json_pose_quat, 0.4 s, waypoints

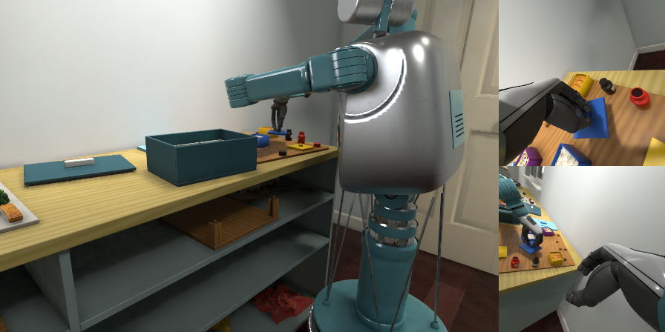R 499 -372 1042, -5 32 -95, 81 57 15, 48, tips 15 15 124, 21 78 126, 4 78 125. L 504 -43 874, 2 -1 -100, -84 54 -2, 7, tips 14 -34 124, 24 -55 126, 6 -58 125. Base. Camera -266 1022 1068, 63 -73 -27, -75 -66 2
{"right": {"position": [0.499, -0.372, 1.042], "rotation": [0.097, -0.445, -0.880, -0.134], "gripper": 0.048, "thumb": [0.015, 0.015, 0.124], "index": [0.021, 0.078, 0.126], "middle": [0.004, 0.078, 0.125]}, "left": {"position": [0.504, -0.043, 0.874], "rotation": [0.004, -0.482, 0.876, -0.008], "gripper": 0.007, "thumb": [0.014, -0.034, 0.124], "index": [0.024, -0.055, 0.126], "middle": [0.006, -0.058, 0.125]}, "base": [0.000, 0.000, 0.000]}

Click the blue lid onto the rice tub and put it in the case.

{"right": {"thumb": [0.016, 0.015, 0.124], "middle": [0.004, 0.079, 0.125]}, "left": {"position": [0.511, 0.020, 0.920], "rotation": [0.005, -0.366, 0.931, -0.009], "gripper": 0.000, "thumb": [0.016, -0.049, 0.120], "index": [0.022, -0.047, 0.123], "middle": [0.006, -0.051, 0.123]}}
